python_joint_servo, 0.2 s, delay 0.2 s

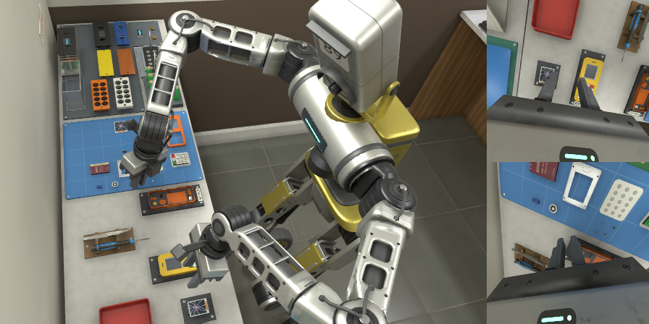R joints 95 35 -105 100 -101 72 -51, 495 -134 50, 24 -1 -97, -86 -47 -21, 12. L joints 101 49 -104 122 -106 74 -109, 438 164 94, 34 -3 -94, -8 -100 0, 40. Torso joints 349. Base. Camera 572 534 1006, -30 -54 -78, -93 34 12
right.servo_j([1.661, 0.609, -1.837, 1.742, -1.762, 1.254, -0.882])
right.gripper.move(0.012)
left.servo_j([1.757, 0.854, -1.816, 2.121, -1.854, 1.291, -1.900])
left.gripper.move(0.040)
torso.move(0.349)
base.move(0.000, 0.000, 0.000)

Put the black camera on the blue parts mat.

right.servo_j([1.638, 0.668, -1.768, 1.769, -1.515, 1.227, -0.552])
left.servo_j([1.766, 0.855, -1.811, 2.121, -1.842, 1.298, -1.905])
torso.move(0.344)
